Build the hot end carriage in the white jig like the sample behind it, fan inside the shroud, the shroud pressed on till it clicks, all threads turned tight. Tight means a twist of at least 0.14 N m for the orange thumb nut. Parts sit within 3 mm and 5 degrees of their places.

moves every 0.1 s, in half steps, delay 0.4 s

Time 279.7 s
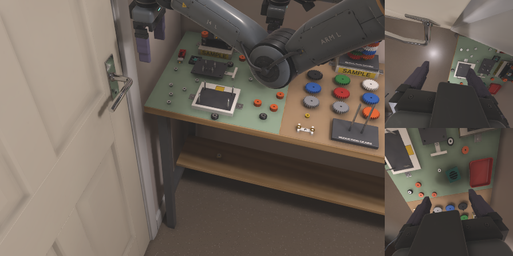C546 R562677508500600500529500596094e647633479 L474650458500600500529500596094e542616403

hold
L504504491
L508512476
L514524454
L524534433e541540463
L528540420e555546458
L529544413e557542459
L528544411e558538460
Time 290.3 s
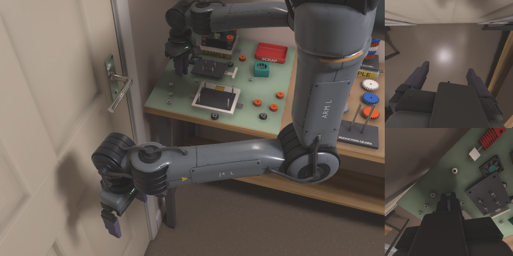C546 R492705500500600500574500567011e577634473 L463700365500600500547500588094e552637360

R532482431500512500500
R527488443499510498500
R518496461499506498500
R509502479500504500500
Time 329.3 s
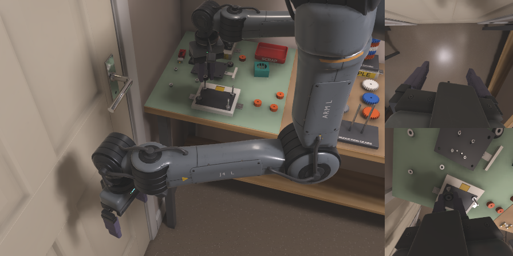C546 R510699488500600499595500530022e597637469 L463700365500600500547500588094e552637360

R500526500
R500526500503500501500
R500518500
R500510500500500500500
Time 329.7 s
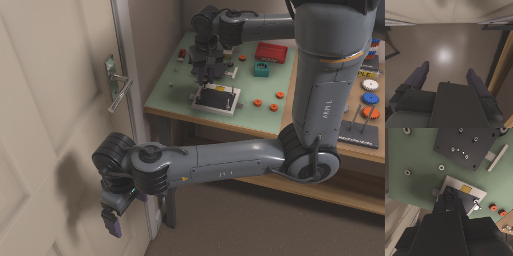C546 R510704488500600499595500530022e596637467 L463700365500600500547500588094e552637360

hold
hold
R500500500500500500510
hold
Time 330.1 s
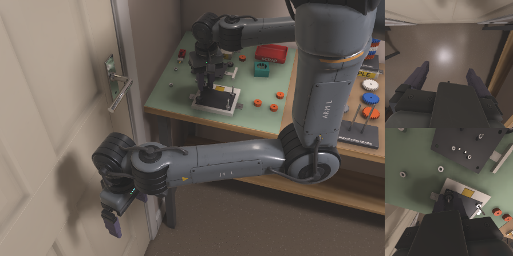C546 R510708488500600501595500530022e596637467 L463700365500600500547500588094e552637360

hold
hold
R500498500
R500486500
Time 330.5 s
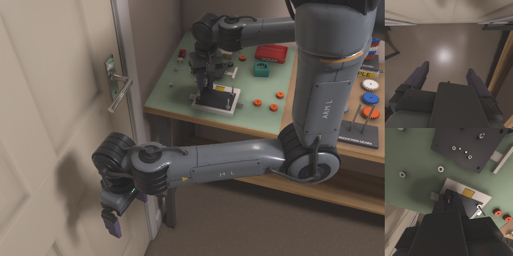C546 R510708488500600500595500530027e596637467 L463700365500600500547500588094e552637360

R500470500
R502446504
R503432514500498500533
R505448545500492500500
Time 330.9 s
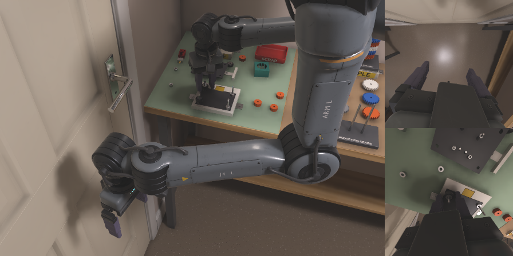C546 R510706488500600500595500530032e596637467 L463700365500600500547500588094e552637360

R509474572500488500500
R512502584499486498500
R512520584499486498500
R510524571500488500500
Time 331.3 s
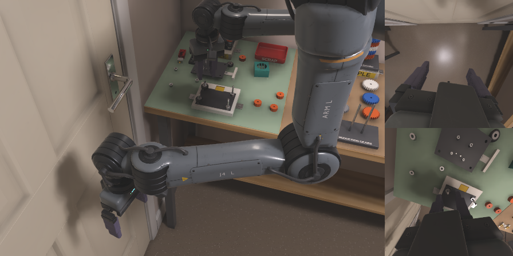C546 R511695492500600501595500533032e598637471 L463700365500600500547500588094e552637360

R509522556501490502500
R506520537501492502500
R504516520
R500508509500498500500
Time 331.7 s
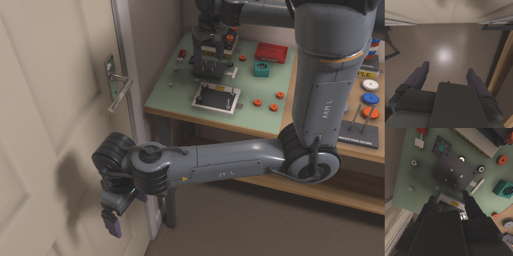C546 R513697510500600500591500542065e595637472 L463700365500600500547500588094e552637360

hold
hold
hold
R499508498500500496500
